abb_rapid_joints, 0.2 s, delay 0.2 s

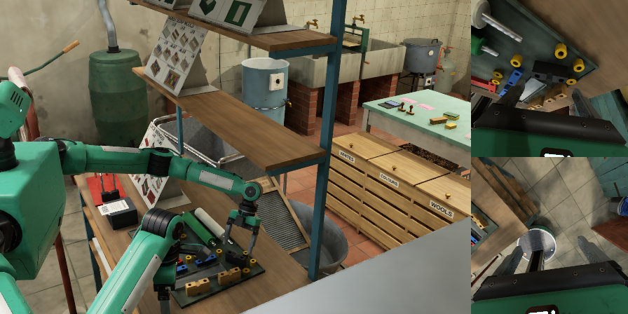R joints 70 53 -52 117 -91 115 -120, 506 -280 1186, 0 0 -100, 0 -100 0, 110. L joints 71 29 -79 52 103 -88 74, 701 230 946, -28 -38 -88, 81 -58 -1, 94. Torso joints 752. Base. Camera 621 -1097 1957, 5 90 -44, 100 -5 0
T_ROB_R: MoveAbsJ [70.5,52.7,-51.7,116.6,-90.9,115.2,-120.3], vmax, fine, tool0;
T_ROB_R: g_MoveTo 110.0;
T_ROB_L: MoveAbsJ [70.8,29.4,-79.3,52.0,103.2,-88.1,74.0], vmax, fine, tool0;
T_ROB_L: g_MoveTo 94.0;
Set_torso [752.2];
Set_base [0.0,0.0,0.0];

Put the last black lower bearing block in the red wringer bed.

T_ROB_L: MoveAbsJ [67.6,27.7,-78.9,48.3,102.2,-85.8,71.1], vmax, fine, tool0;
